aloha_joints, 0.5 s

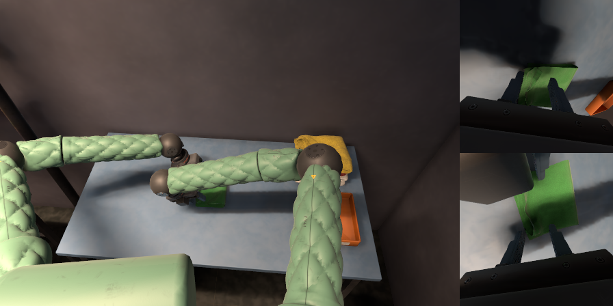R joints 88 1 -113 101 67 -93 89, 631 178 35, 35 -34 -87, 20 -88 43, 44. L joints 77 55 -97 109 90 -53 -114, 719 201 37, 5 -43 -90, 27 -86 43, 45. Torso joints 681. Base. Camera 58 -144 1097, 60 20 -77, 30 -95 -1
[1.338, 0.963, -1.701, 1.900, 1.575, -0.917, -1.992, 0.41, 1.528, 0.010, -1.968, 1.760, 1.169, -1.625, 1.549, 0.40, 0.681, 0.000, 0.000, 0.000]

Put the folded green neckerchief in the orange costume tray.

[1.369, 0.945, -1.723, 1.900, 1.539, -1.002, -1.944, 0.41, 1.517, 0.044, -1.937, 1.781, 1.160, -1.558, 1.547, 0.40, 0.680, 0.000, 0.000, 0.000]
